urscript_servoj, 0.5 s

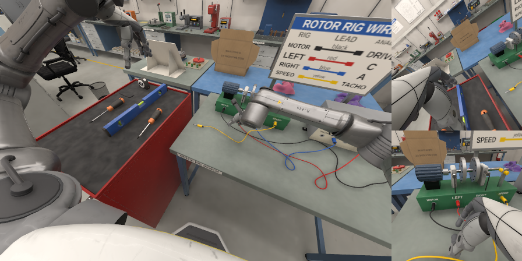R joints 70 42 -68 101 -140 72 -56, 669 -23 78, 21 51 -83, 83 -54 -12, 9, tips 17 33 122, 18 68 123, 7 47 80, -11 44 71. L joints 58 79 -17 124 81 -99 52, 569 363 388, 0 0 -100, -100 0 0, 104, tips 9 10 133, 25 -112 135, 6 -113 135, -11 -113 131. Torso joints 727. Base. Camera 132 23 565, 65 19 -74, 28 -96 0
servoj([1.2303, 0.7414, -1.1948, 1.7625, -2.4390, 1.2565, -0.9814]) # right
rq_move(233) # right
set_thumb([0.017, 0.033, 0.122]) # right
set_index([0.018, 0.068, 0.123]) # right
set_middle([0.007, 0.047, 0.080]) # right
set_ring([-0.011, 0.044, 0.071]) # right
servoj([1.0078, 1.3867, -0.3006, 2.1578, 1.4061, -1.7222, 0.9146]) # left
rq_move(0) # left
set_thumb([0.009, 0.010, 0.133]) # left
set_index([0.025, -0.112, 0.135]) # left
set_middle([0.006, -0.113, 0.135]) # left
set_ring([-0.011, -0.113, 0.131]) # left
set_torso([0.727])
set_base([0.000, 0.000, 0.0000])

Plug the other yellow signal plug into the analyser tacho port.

servoj([1.2907, 0.5916, -1.2670, 1.6122, -2.3963, 0.9822, -1.3567]) # right
rq_move(234) # right
set_thumb([0.017, 0.033, 0.121]) # right
servoj([1.0109, 1.3860, -0.3006, 2.1577, 1.4078, -1.7241, 0.9158]) # left
set_base([0.000, 0.000, -0.0001])
